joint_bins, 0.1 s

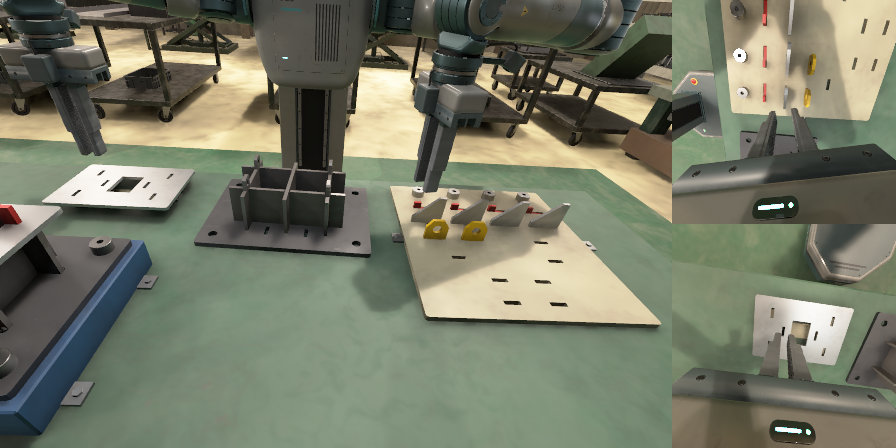R joints 105 67 -104 118 -85 87 -129, 508 -380 92, 0 0 -100, 1 100 0, 13. L joints 92 46 -88 111 92 -93 -13, 567 231 90, 0 0 -100, 98 21 0, 28. Torso joints 637. Camera 1072 51 358, -80 4 -60, 1 100 6

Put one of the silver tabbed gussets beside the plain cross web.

128 128 128 128 128 128 128 25 125 130 127 128 124 131 118 55 128
